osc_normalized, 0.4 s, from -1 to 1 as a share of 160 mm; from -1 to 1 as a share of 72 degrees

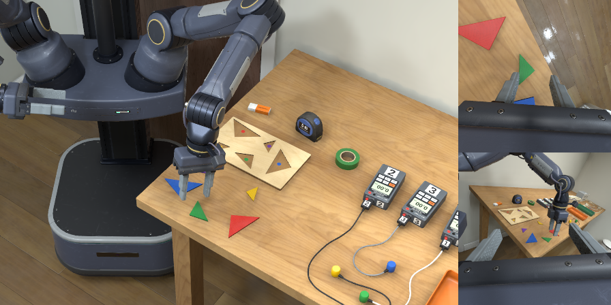R 451 -33 257, -11 98 -19, 89 18 41, 110. L 565 278 76, 23 -12 -97, 35 -91 19, 49. Camera 1767 343 1434, -70 1 -71, 0 100 1

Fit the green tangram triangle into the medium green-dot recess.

[0.001, -0.002, -0.001, 0.000, 0.000, 0.000, -1.00, 0.003, 0.003, -0.112, 0.081, 0.167, -0.004, 0.10]
